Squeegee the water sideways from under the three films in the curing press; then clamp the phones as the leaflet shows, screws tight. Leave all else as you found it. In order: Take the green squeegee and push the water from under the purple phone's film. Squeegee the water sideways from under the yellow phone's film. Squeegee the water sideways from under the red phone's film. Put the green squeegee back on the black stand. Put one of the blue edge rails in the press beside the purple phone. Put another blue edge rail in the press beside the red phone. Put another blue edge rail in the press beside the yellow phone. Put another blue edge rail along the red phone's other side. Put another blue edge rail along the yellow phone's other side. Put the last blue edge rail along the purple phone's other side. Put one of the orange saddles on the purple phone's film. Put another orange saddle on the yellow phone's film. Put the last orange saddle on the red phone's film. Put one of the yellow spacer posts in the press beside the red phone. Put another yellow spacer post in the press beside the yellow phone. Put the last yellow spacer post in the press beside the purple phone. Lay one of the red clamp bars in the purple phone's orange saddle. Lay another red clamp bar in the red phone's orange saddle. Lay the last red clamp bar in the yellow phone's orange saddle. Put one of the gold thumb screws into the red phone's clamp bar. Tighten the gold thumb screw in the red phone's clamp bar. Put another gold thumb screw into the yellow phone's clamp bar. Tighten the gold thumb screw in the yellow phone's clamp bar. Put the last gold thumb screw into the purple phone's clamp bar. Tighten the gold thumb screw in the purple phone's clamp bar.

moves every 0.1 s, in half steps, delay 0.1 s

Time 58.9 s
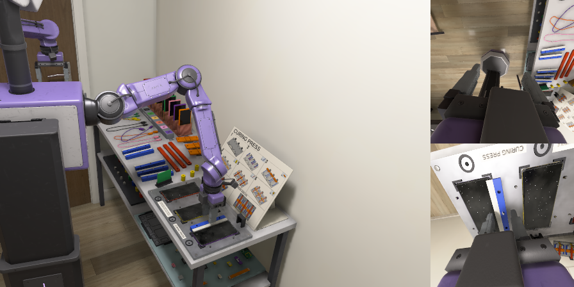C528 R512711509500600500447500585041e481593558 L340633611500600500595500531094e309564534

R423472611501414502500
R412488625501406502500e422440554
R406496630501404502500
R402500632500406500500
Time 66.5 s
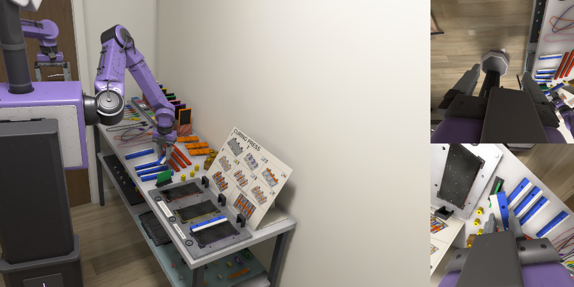C528 R464699580500600500407500537028e419573581 L339633611500600500595500531094e309564534

R546510420500606500500
R542518431500602500500
R536540440497574499500
R530562448497544499500e583548515
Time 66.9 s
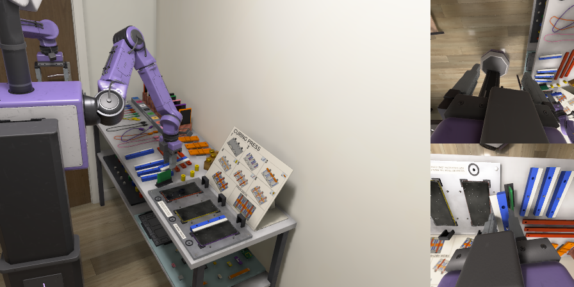C528 R471701568500600500440499580028e431574581 L339633611500600500595500531094e309564534

R522574463e574560520
R513570480e558558519
R505548491e535540512
hold
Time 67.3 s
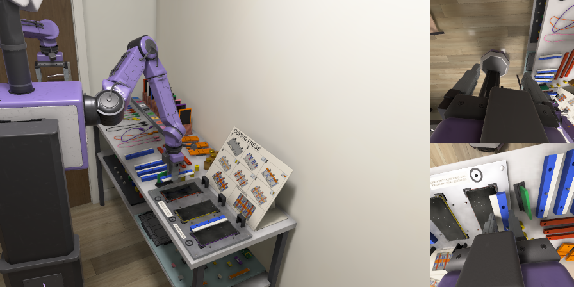C528 R474712563500600499447501585028e441582583 L340633611500600500595500531094e309564534

hold
hold
hold
hold
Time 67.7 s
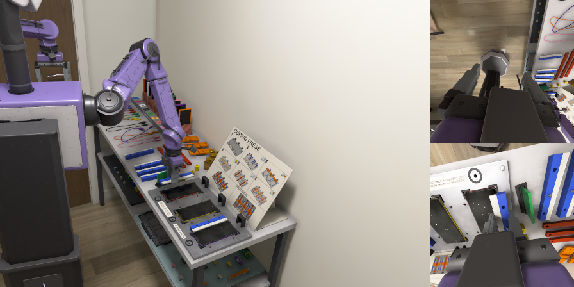C528 R473713563500600499447501585028e441583584 L339633611500600500595500531094e309564534

R499518503503500501500
R499534503503502501500
R498540501
R500534500
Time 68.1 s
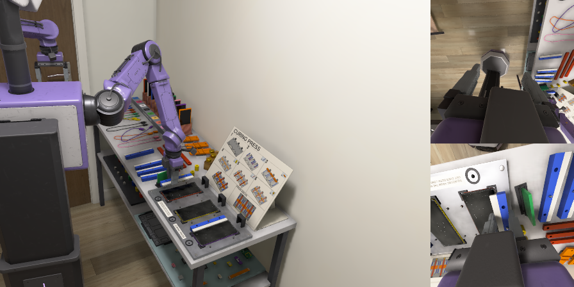C528 R473717563500600500447500585028e444586584 L339633611500600500595500531094e309564534

R500528500
R500522500
hold
hold
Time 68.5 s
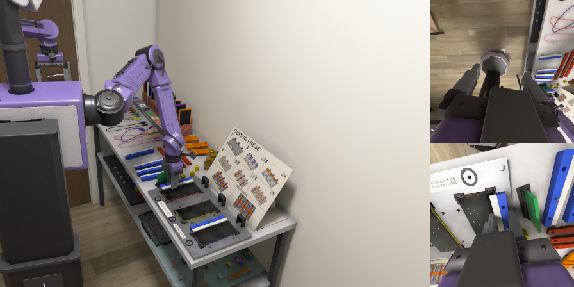C528 R473721563500600500448500585028e446590585 L339633611500600500595500531094e309564534

hold
hold
hold
R498502501500500500510
R498502501500500500508
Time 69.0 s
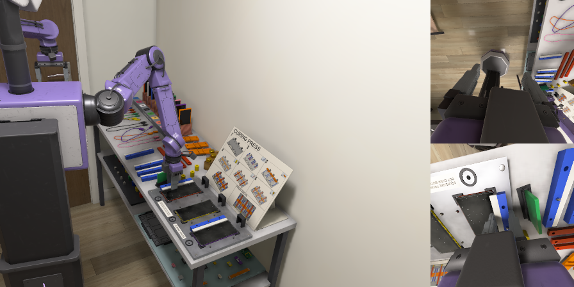C528 R473721563500600500448500585028e446590585 L339633611500600500595500531094e309564534

R500502500
hold
hold
hold
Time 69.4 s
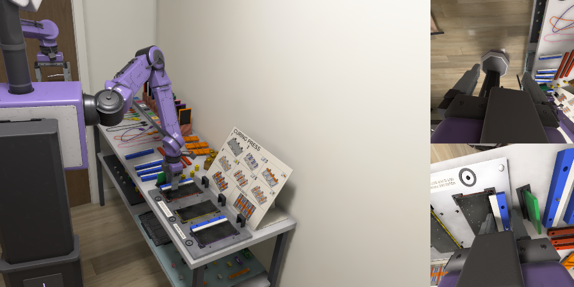C528 R473721563500600500448500585038e446590585 L339633611500600500595500531094e309564534

hold
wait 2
R500478500e488482497
R499452503e475458490
R491426513502496499500e456434483
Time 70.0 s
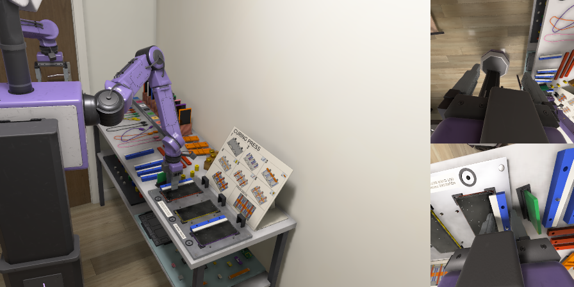C528 R473720564500600500448500585036e445588585 L339633611500600500595500531094e309564534

R479416526502488499505e440424478
R470430539500460500500e429440486
R465452548500430500500e422464496
R459476558498406501500e422486505
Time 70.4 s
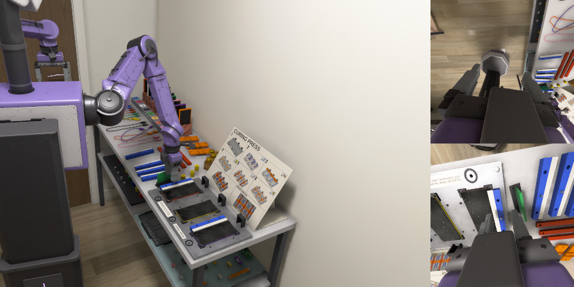C528 R470708568500600501439499579041e434578583 L339633611500600500595500531094e309564534

R455488567500394500500e421498507
R449496574500390500500e421502507
R444498576500388500500e422506505
R440498578500390500500e423508502
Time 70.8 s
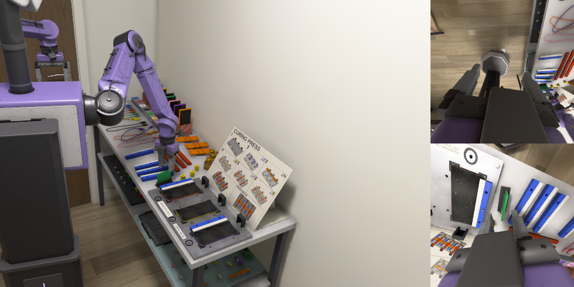C528 R463706578500600500406500534041e422578584 L339633611500600500595500531094e309564534

R441498580500390500500e427510500
R441500580500390500500e433512499
R442500582500390500500e438512497
R442500582500390500500e445514496
